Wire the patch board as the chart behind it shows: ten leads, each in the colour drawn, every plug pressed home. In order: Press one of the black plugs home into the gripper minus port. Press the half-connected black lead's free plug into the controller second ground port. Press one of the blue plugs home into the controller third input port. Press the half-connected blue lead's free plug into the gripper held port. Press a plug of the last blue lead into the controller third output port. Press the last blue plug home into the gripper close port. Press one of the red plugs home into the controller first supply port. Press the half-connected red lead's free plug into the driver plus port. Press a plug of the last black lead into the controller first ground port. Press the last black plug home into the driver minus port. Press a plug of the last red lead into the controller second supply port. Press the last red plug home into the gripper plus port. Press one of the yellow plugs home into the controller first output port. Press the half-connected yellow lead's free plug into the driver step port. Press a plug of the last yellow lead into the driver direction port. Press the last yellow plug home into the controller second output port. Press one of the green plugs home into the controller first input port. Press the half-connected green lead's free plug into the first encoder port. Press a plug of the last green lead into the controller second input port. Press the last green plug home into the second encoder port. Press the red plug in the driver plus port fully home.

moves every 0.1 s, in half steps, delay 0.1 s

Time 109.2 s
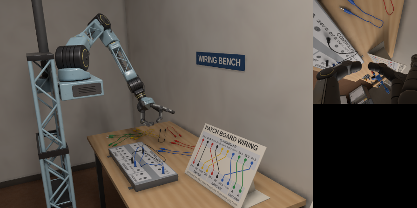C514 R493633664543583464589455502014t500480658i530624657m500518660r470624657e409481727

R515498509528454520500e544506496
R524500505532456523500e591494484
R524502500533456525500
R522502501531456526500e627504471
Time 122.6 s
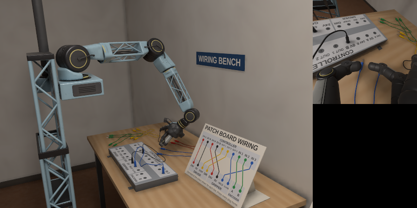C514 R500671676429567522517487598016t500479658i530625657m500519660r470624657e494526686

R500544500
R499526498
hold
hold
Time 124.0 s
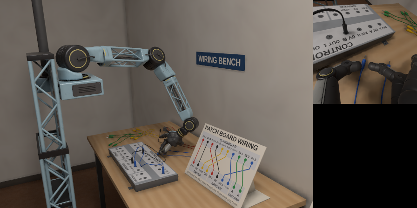C514 R499682676430568521517486598016t500479658i530625657m500519660r470624657e494536684

R497510499
R500510500
R500512500
R500512500
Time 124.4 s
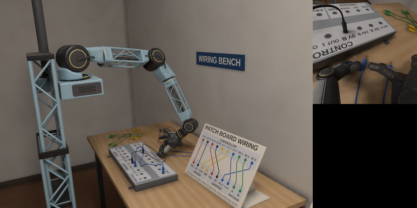C514 R498684676429568521517487598016t500479658i530625657m500519660r470624657e494538684

R500512500
R500512500
R500512500
R500512500
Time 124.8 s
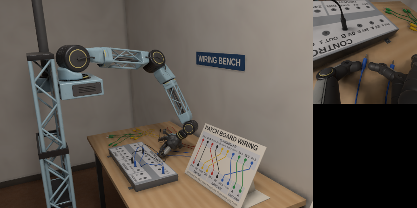C514 R498687676429568521517486598016t500479658i530625657m500519660r470624657e494541684

R500500500
hold
hold
hold
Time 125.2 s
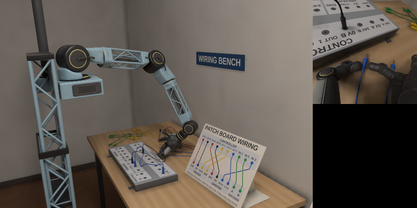C514 R498688676430568521517487598015t500480657i530625657m500519660r470625657e494541684

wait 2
R500502500t500501501m500499500
R500504500t500501500m500498499r500499501
Rt500505498i500495504m500492496r500495504
Rt500508496i500493506m500486493r500493506
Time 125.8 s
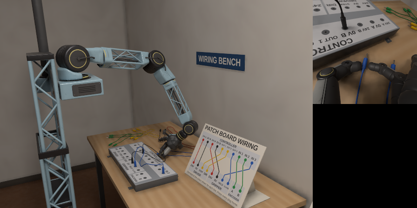C514 R498688676430568521517487598013t500480657i530624657m500517659r470624657e494541684

Rt500511495i500492506m500483491r500492506
Ri500492506r500492506
Rt500510495i500492506m500486493r500492506
Rt500511495i500492505m500485493r500492506
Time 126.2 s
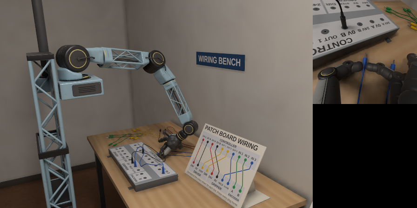C514 R498688676430568522517486598005t500483657i530616663m500512657r470620660e494541683

R500496500i500492505m500485492
R498486501t500512494i500492505m500484491r500492506
R497472499i500492505m500483490r500492506
R499460498t500511494i500492504m500485491r500492505
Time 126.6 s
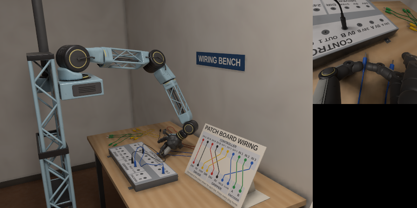C514 R498686676430568522517486598005t500484658i530605671m500512659r470613666e494538684

R502456499t500507496i500491504m500490495r500492505
R501460502t500505497i500492504m500492496r500492505
R500476500r500492505
R500490500i500498501r500492504
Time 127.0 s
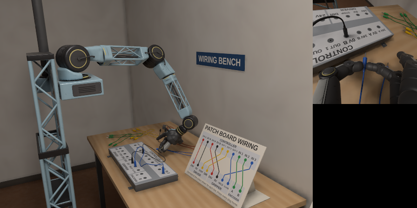C514 R498677676430568522517486598005t500484658i530595676m500513659r470604672e493531686

Rr500493504
hold
R500498500t500506497i500501500m500490495r500497501
R500480500t500507496m500488493
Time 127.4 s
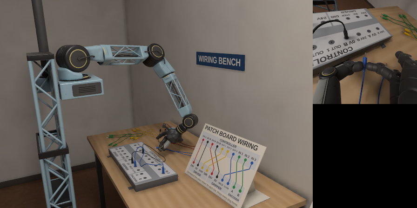C514 R498677676430568521517486598005t500484658i530594676m500513659r470597676e493531686

R499456498t500508496
R499424498m500487493
R501398497499502498500
R502376495498504494500t500509495m500486492
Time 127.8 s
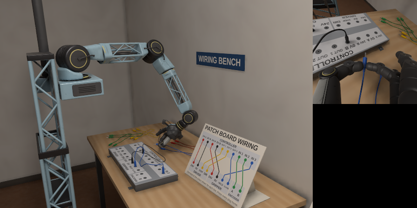C514 R498665676430568522517486598004t500485658i530595676m500513660r470595676e492518689

R497370488497508493500t500511494m500483490
R492386477495516483500t500512493m500481488e457374516
R492406466491526474500t500514491m500478485e448378516
R488432457482536464500t500516490m500475483e442382512
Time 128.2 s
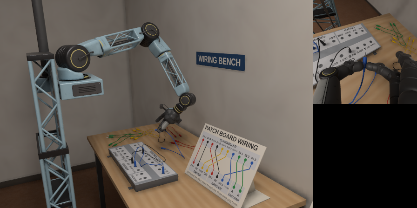C514 R497641672440576526525487596004t500485658i530595676m500512660r470595676e483491692

R484456448476544456500t500517489m500474481e434392513
R482474443470550452500
R482482443464550452500
R483488446459548455500m500475482r500499501
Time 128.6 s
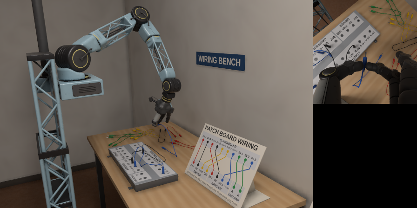C514 R495633661476594525553491584003t500484659i530595676m500511659r470595676e469471696

R484492448456546458500t500518487m500476484e391478569
R484496448453546462500t500519486m500478487e384504579
R486500452450546465500t500517488m500482490e387520575
R489504459455538472500t500517489e410524559
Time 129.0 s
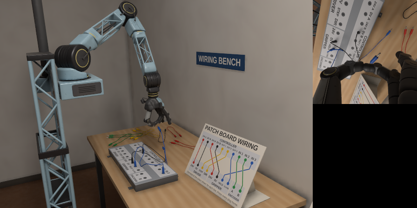C514 R492631651505600501575496566000t500487657i530595676m500505654r470594677e453468706

R493506475468524481500e447516534
R500506489483510492500t500517489m500481489e478508514
Re493504505
Rt500517488m500480488
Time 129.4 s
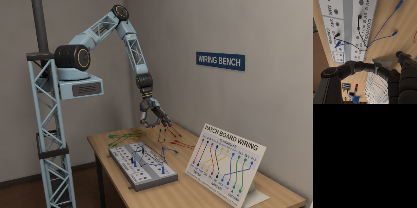C514 R490632644516596477586498551000t500488658i530595676m500505655r470594677e441471713

R498500501500500500500t500516489i500497501m500481489r500498500
Rt500512491i500492503m500486492r500493503
R500500500t500509494i500491504m500491496r500491503
Rt500506495i500492503m500495498r500492503
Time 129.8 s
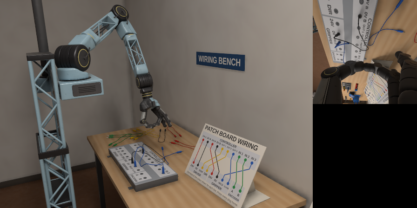C514 R490632645516596476586499551000t500488658i530590678m500505656r470590678e441471714

R506506504505508502500t500503496i500503499m500499500r500503499
R513512510511516504500t500496498i500519491m500508502r500517492
R524520516518528505500t500490499i500528485m500515504r500530485e570484455
R531526521523538508500t500489500i500530481m500515504e584492446
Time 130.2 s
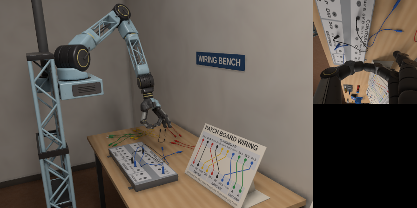C514 R491633646513597479589498546000t500486658i530592677m500507656r470592678e446469710

R534530529531546506500t500493501i500521485r500516489e595498437
R542532532537552506500i500513490m500503501r500509493e596506434
R547534532540556502500
R546532535540558498500t500501500r500506495
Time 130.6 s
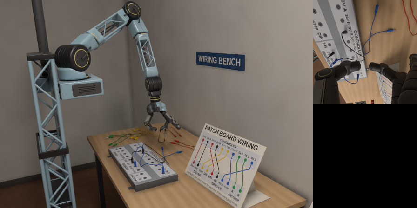C514 R499640652505600496599495515020t500477658i530622659m500521660r470616665e464469698

R542530536540558491500m500499500r500505496e560534467
R539528535540558487500r500505496e546544485
R539522535538556481500t500501500m500499500e532548497
R539518535536556478500e520550506
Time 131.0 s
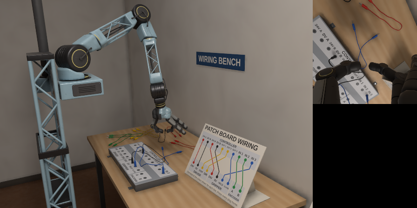C514 R508646660513597520595493471018t500478658i530625657m500520660r470623659e477475690

R537514534533554475500t500501500m500499500r500502498e505554522
R536512532529554472500e494558535
R534512533524550470500e482558545
R531514532520548470500e470562552
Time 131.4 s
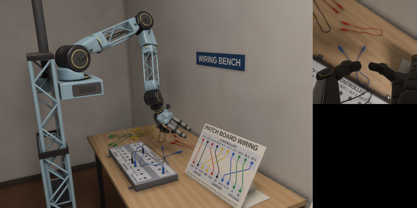C514 R518649668542585531571490431017t500479658i530625657m500519660r470623659e478488696

R529522531517546469500
R527552527511540471500
R524584525508532477500e474620551
R515602515504520485500e482626538
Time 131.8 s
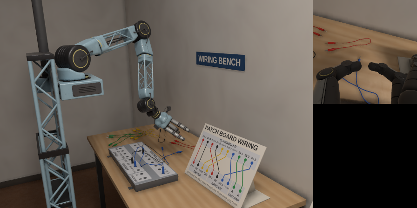C514 R524655674564573524547488413016t500479658i530625657m500519660r470623659e474499703

R507600510502510490500e492614521
R501584502e498594510
R500568500498502496500
R499546498
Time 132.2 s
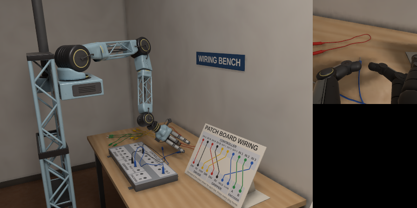C514 R527674676571568519538487408016t500479658i530625657m500519660r470623659e472522708

R497528499
R500510500
hold
hold
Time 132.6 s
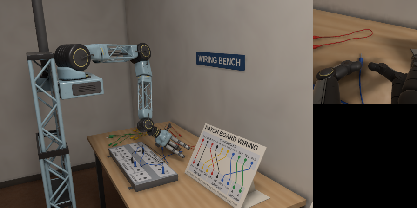C514 R527681677571567519537486408016t500479658i530625657m500519660r470623659e472529708

R499500498
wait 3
R501500502
R502500506
R504500509500498500500
R505502511
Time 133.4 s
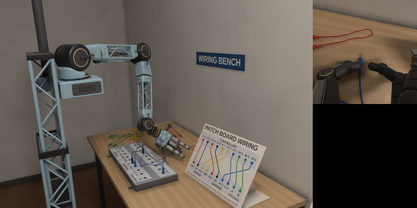C514 R527681677571568519537486408016t500479658i530625657m500519660r470623659e472529708

R504504509
R503506507
R502508506
R501508502
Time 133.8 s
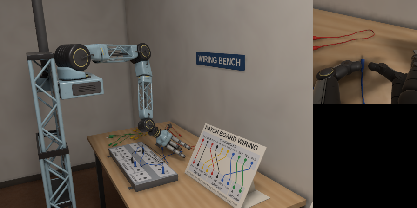C514 R528682679571568519538486409016t500479658i530625657m500519660r470623659e472529708

R500510500e498512501
R500510500e498512501
R500510500e498512501
R500510500e501514497
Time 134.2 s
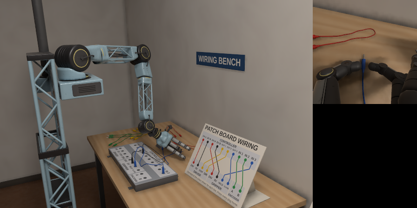C514 R528685679571568519538486409016t500479658i530625657m500519660r470623659e472531708

R499512498e503512497
R499510498e501512497
R500512500e501514497
R500512500e501514497
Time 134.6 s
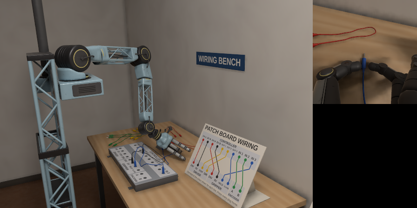C514 R528687679571567519538486409016t500479658i530625657m500519660r470623659e472533708

R500510500e501512497
R499500498
R499498498
Rt500499501
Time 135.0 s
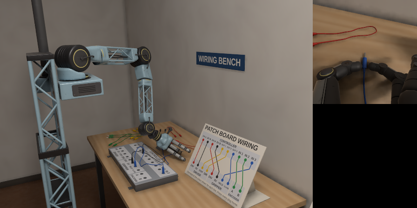C514 R528688679571568519538486409015t500480657i530625657m500519660r470623659e472534708

hold
hold
hold
R500502500t500502500m500498500r500502498
R500504500t500502499i500498502m500497499r500501499
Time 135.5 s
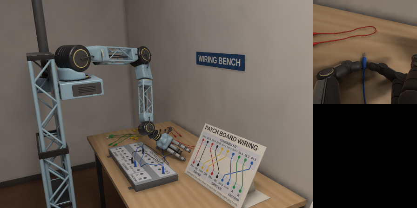C514 R528687679571568519538486409016t500479658i530625657m500519660r470623659e472534708

Rt500505498i500494505m500491496r500498501
R501504497t500509495i500493506m500486492r500495504
R501504497500498500500t500511495i500492506m500484492r500493506
Rt500510496i500492506r500492506
